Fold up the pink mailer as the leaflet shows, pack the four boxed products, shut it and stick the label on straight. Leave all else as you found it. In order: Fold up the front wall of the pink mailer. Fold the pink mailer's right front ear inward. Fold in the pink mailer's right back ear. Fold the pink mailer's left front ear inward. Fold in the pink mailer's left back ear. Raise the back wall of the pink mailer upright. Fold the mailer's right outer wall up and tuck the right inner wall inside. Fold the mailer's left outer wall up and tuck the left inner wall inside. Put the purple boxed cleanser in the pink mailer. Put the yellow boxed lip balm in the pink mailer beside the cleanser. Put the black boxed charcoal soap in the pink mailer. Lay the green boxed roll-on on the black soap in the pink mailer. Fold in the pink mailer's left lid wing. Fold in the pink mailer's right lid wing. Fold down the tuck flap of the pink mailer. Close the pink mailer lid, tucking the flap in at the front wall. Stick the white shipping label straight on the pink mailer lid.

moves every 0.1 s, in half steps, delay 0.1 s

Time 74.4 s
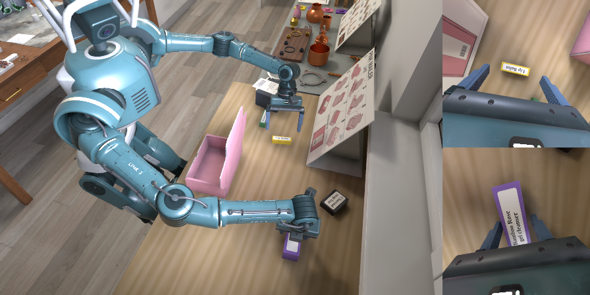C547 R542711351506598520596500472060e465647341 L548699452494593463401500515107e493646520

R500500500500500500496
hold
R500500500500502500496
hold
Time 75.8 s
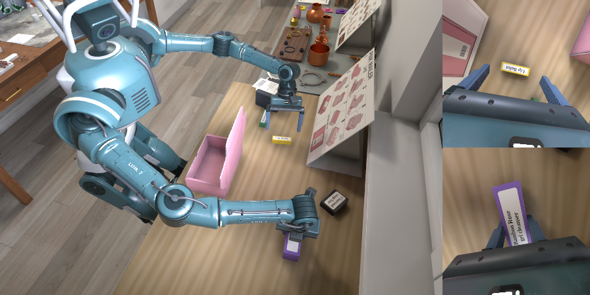C547 R542711351506598520596500472044e464647340 L548699452494593463401500515107e493646520

R478410526
R463412542
R456412550e473466464
R453412553
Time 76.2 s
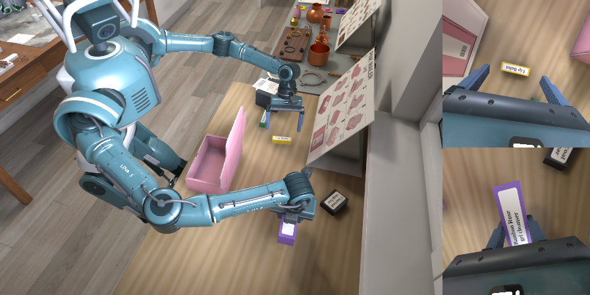C547 R538695356506598519596499471044e460642334 L548699452494593463401500515107e493646520

R453412553
R453412553
R453412553
R452412555
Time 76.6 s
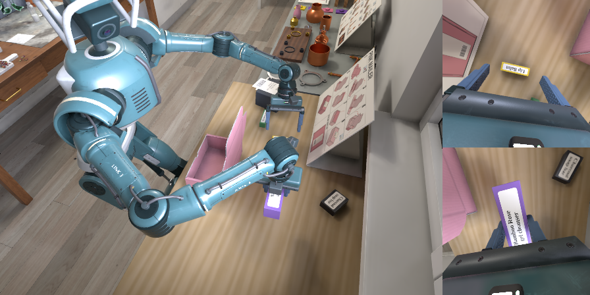C547 R527675368507598520596499471044e456636329 L548699452494593463401500515107e493646520

R454412556
R455412554e505462504 Le500500500
R452414555e510462508
R451416559e511464510
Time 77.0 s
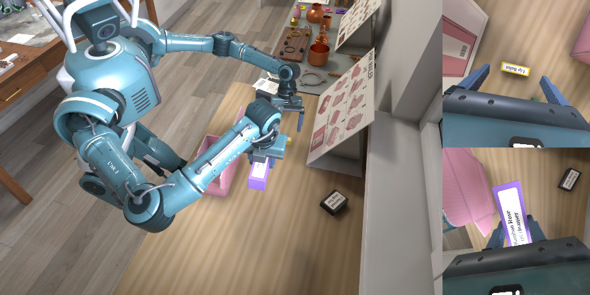C547 R518656379507598520596499471044e456629328 L548699452494593463401500515107e493646520

R446426565e512464513
R442438572499500502500
R440456578
R437470585
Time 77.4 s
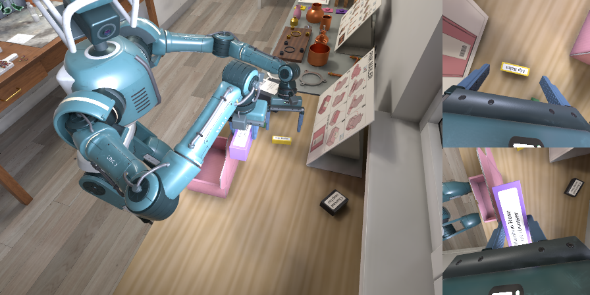C547 R506642393506598519596500471044e458622331 L548699452494593463401500515107e493646520

R435488589
R435502589
R437522585500502500500
R440540578
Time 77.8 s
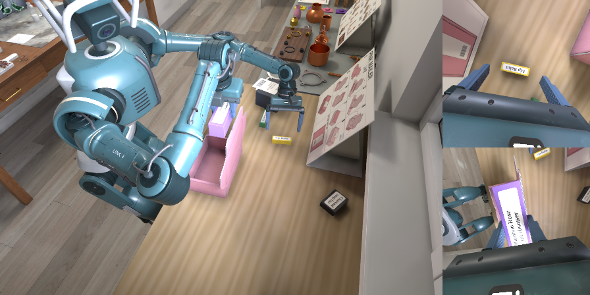C547 R492640412506598519596499471044e463618337 L548699452494593463401500515107e493646520

R448562562e521514525
R456584544e513530511
R469598521e502546494
R482604504502500501500e493554485
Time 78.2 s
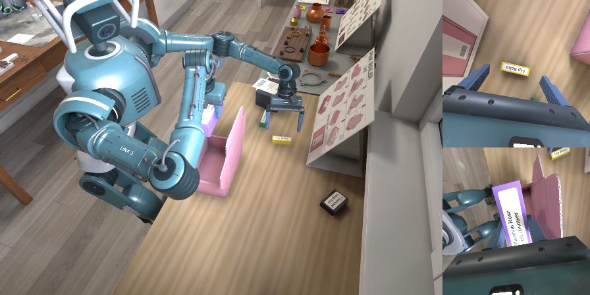C547 R482655424507598519595499470044e468621342 L548699452494593463401500515107e493646520

R491608490
R494608483
R495608479
R496602482
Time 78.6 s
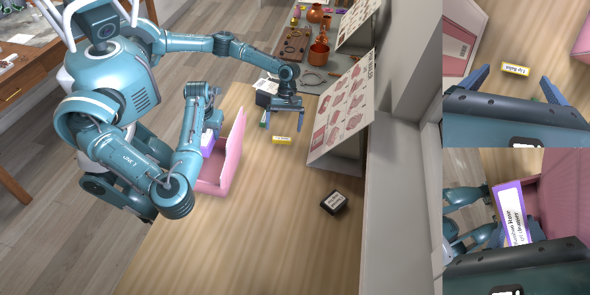C547 R480678422506598520595500470044e465633338 L548699452494593463401500515107e493646520

R498562489
R499520496
hold
R500498500
R500504500 L501506498500500500496
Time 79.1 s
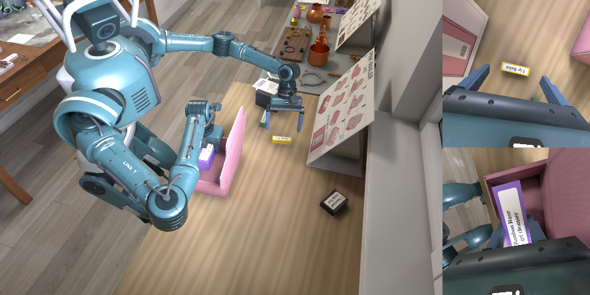C547 R479689420507598520595500470044e462641335 L548699452494593463401500515107e493646520

R499532502500502500500 L499528491500502500500
R499562502 L498552482
R497578501 L500562483500502500496
R498578499 L500552489
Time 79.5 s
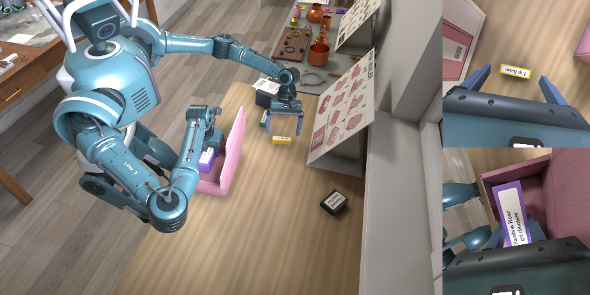C547 R479696420507598519595500469044e461645336 L548704450494593463401500516103e493648517

R500562500e493526502 L499530496501500498496
R500540500e497512501
R500518500 L500500500500500500497
hold
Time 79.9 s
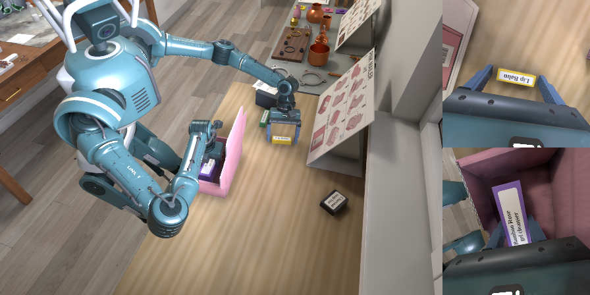C547 R479708420507598520595500469044e459650336 L548712449494593463401500516095e492652515

hold
L500500500500500500496
hold
L500500500500500500496
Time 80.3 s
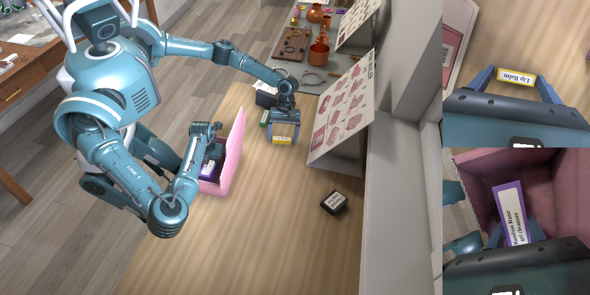C547 R479710420507598519595500469044e459651336 L548712449494593463401500516088e492652515

hold
L500500500500500500496
hold
R500500500 L500500500500500500496
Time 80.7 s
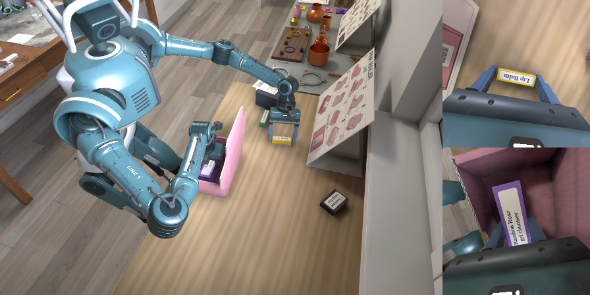C547 R479710420507598519595500469044e459651336 L548712449494593463401500516080e492652515

hold
L500500500500500500496
hold
L500500500500500500496
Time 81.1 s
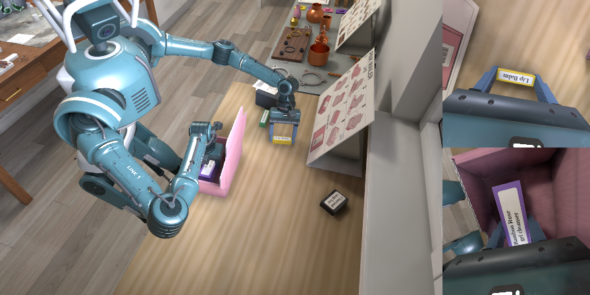C547 R479710420507598519595500469044e459651336 L548712449494593463401500516074e492652515

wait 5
L500498500
hold
hold
hold
R500500500502500501510 L497466501e504478512
R500500500502500501506 L493430502e506462524
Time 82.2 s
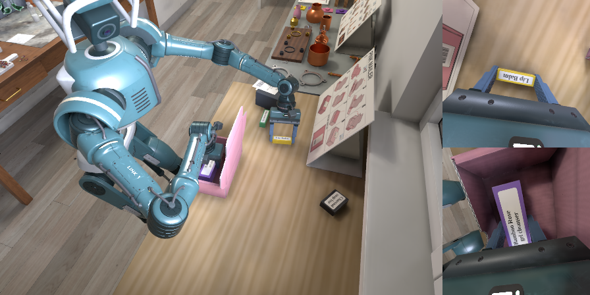C547 R479710420507598519595500469044e459651336 L548711449494593463401500516073e492652515

L483404500e503456533
R500494500 L472400500e500458536
R500464500 L470394502e498456533
R500432500 L468392501e498454529
